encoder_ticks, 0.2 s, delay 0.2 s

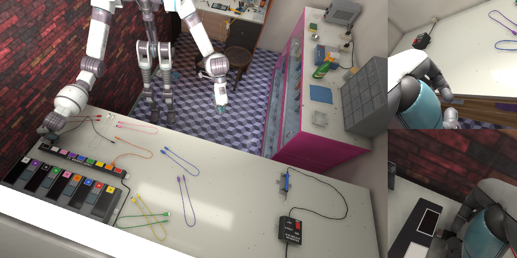R joints 49 13 -2 56 -28 -99 101, 793 -493 18, 13 -6 -99, -34 -94 1, 2, tips 24 41 133, 27 72 135, 9 56 78. L joints 24 31 11 113 21 -97 18, 621 482 201, 0 1 -100, -94 -34 -1, 2, tips 24 -42 133, 27 -75 135, 9 -54 93. Torso joints 567. Base. Camera 1285 329 1102, -50 2 -86, -4 100 5
2609,2192,2026,2681,1731,922,3198,2,24,41,133,27,72,135,9,56,78,2319,2406,2168,3335,2282,945,2253,2,24,-42,133,27,-75,135,9,-54,93,567,0,0,2048

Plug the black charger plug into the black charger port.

2611,2192,2024,2678,1729,929,3199,0,25,53,128,29,61,130,9,56,79,2319,2406,2168,3334,2282,946,2253,3,24,-42,133,26,-75,135,9,-54,93,567,0,0,2048
